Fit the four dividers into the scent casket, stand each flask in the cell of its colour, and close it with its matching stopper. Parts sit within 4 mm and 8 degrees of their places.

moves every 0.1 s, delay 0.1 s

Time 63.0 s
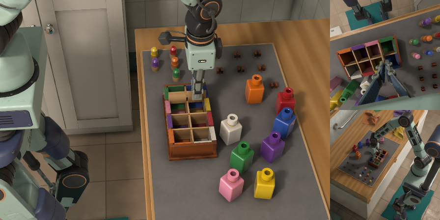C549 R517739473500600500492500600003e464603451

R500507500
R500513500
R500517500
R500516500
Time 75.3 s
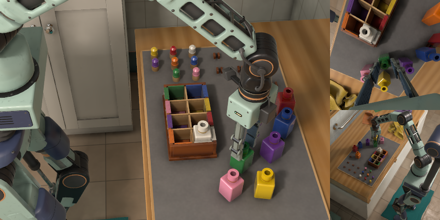C549 R543739431500600500567500574040e473616436

hold
R500500500500500500476
hold
hold
hold
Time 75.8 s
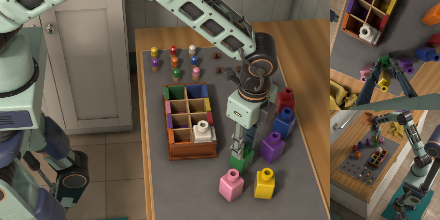C549 R543739431500600500567500574028e473616436

hold
hold
hold
R500500500500500500490
hold
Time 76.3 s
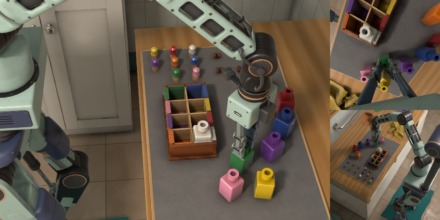C549 R543739431500600500567500574023e473616436

hold
hold
hold
R500490501
R499479501500498500500
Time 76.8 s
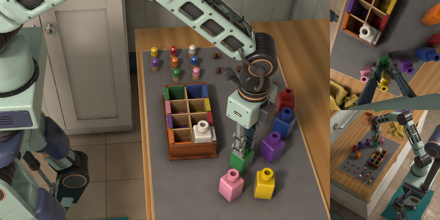C549 R543739431500600500567499574023e473616436

R497465504500492500500
R493456508500487501500
R488454514499485501500
R483458521500484500500e474476506
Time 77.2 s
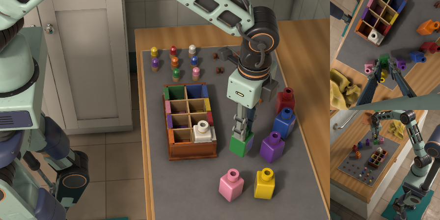C549 R541722434500600500556500583023e467609438

R477469529500483501500e473478507
R472477534500483501500
R470487537500484501500
R469493540500484501500
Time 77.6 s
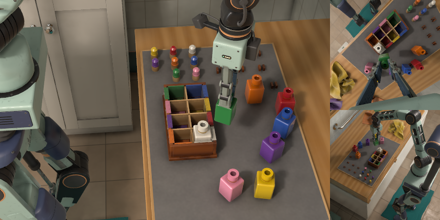C549 R532710445500600500537500593023e454598442

R469498539500484501500
R469500540501484500500
R469500539501485500500
R469501538500485501500
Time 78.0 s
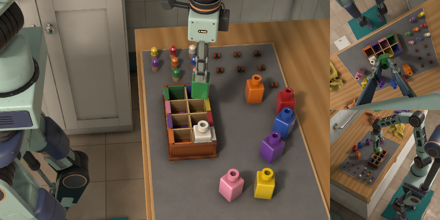C549 R518709462501600500513500599023e445592449

R474503533500487501500
R480504525501490501500
R488505515501494501500
R494505508500497500500
